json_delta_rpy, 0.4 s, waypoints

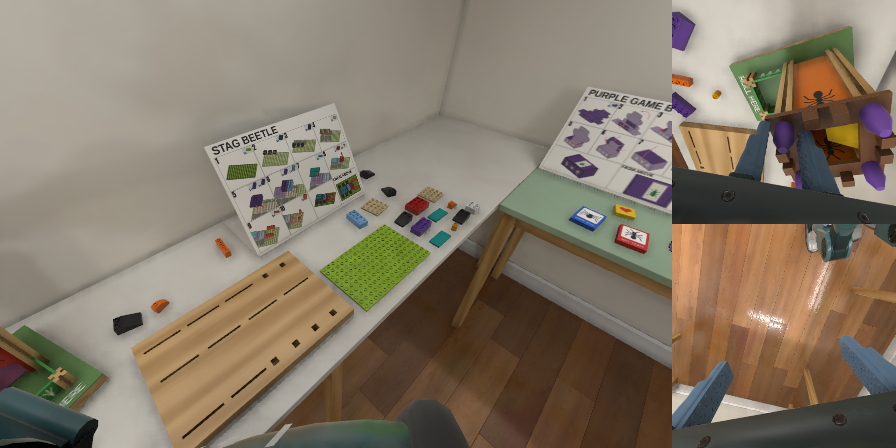R 271 -388 282, 1 1 -100, 0 100 1, 110. L 114 628 225, 20 -16 -97, 62 79 0, 29. Base. Camera 110 22 583, 72 20 -66, 27 -96 0

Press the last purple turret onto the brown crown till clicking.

{"right": {"position": {"x": -0.2, "y": 0.0, "z": 0.1}}, "left": {"position": {"x": -0.8, "y": -5.1, "z": 36.6}, "grip": 0.63}}
